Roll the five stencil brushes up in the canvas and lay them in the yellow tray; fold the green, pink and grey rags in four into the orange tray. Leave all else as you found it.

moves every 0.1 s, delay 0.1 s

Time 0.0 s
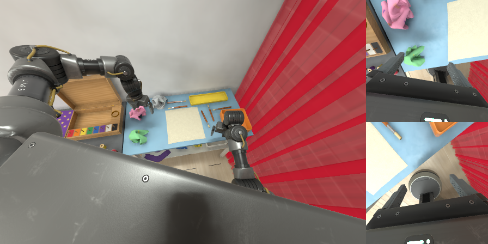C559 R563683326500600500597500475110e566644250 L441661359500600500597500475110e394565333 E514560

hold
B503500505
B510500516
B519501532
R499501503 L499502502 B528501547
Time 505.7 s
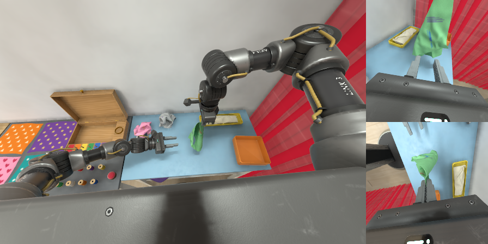C557 R528633328500600500492500600002e585549334 L494673323592531524525500403034e385620274 E495557

Re499493500
R500500500500502500500
R500499500500504500500e497490499 L500500500500499500500
R500500499500506500500e497491499 L501500500500498500500
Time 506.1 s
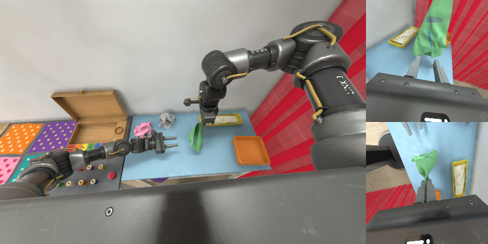C557 R528633328500600500494500600002e585547334 L494674323592531524525500403034e385620274 E495557

R500499499500507500500e497490499 L501499501500497500500
R499499500500509500500e496488499 L502498501500496500500
R500500500500511500500e496487499 L502499501500495500500
R500500500500511500500e497487499 L502498501500495499500
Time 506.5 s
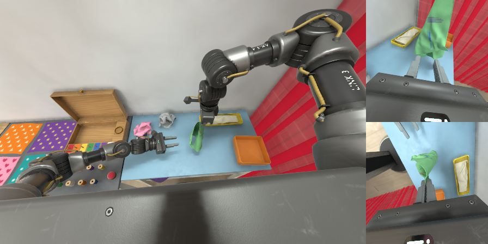C557 R527632328500600500506500600002e584542334 L494672324591531529530500405034e385621272 E495557

R500499500500511500500 L502498501500494499500
R500500500500512500500 L503498501500493499500
R501500500500512500500 L503498501500493500500
R501500500500512500500 L503498502501493500500
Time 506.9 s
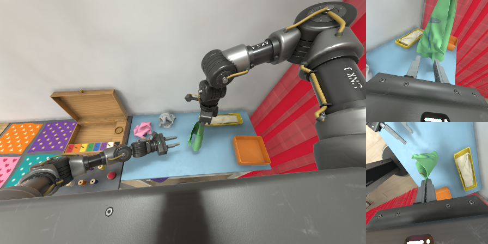C557 R528632328500600500523500597002e583539334 L495672324588530537538500408034e386623269 E495557

R500500500500511500500e497491499 L503498502501493500500
R500500499500511500500e497487499 L503498502500493499500
R500499499500512500500 L503497501500493499500
R500500499500512500500 L503498501501492500500
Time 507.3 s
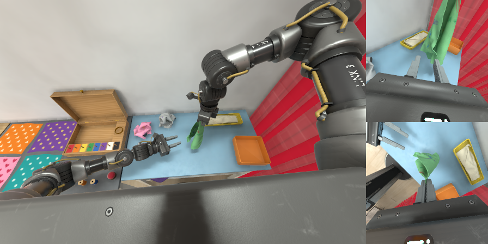C557 R528633328500600500539500592002e582537334 L497671325584530545548500412034e387627265 E495557

R500500500500511500500 L503499501501493500500
R500500500500511500500 L503498502500493499500
R500500500500512500500 L502497502500492499500
R500500500500512500500e499497499 L502498501500493500500
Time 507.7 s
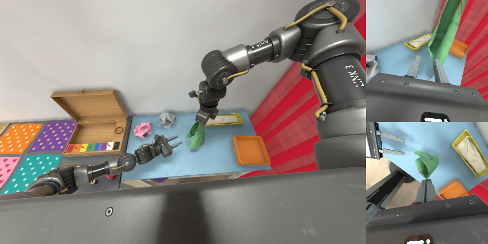C557 R528633328500600500554500584002e582537334 L498671326579529554557500418034e389630262 E495557

R500499500500511500500 L502499500500494500503
R500499500500511500500 L502498501500494499500
R500500500500511500500 L502498501501495499500
R500500500500510500500 L501499501501496500500
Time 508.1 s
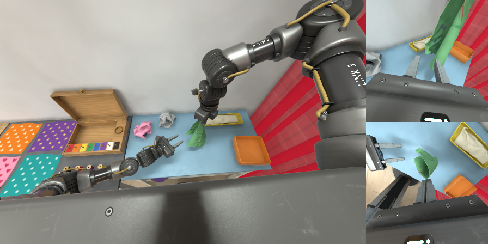C557 R528632328500600500568500574002e582536333 L499669326574528561564500423037e392633258 E495557

R500500500500509500500 L501499501500497500500e504501499
R500500500500507500500 L501499500500497500500e503500500
R500500500500505500500 Le502501499
hold
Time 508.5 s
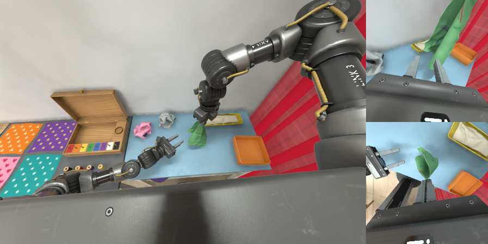C557 R528632328500600500576500565002e582537334 L499669326571528565567500426037e393634257 E495557

R500500499500502500500
hold
R500500500
hold
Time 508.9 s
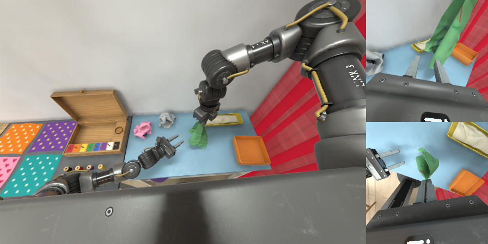C557 R528632328500600500577500563002e582537334 L499669326571528565567500426037e394634257 E495557

hold
hold
hold
hold
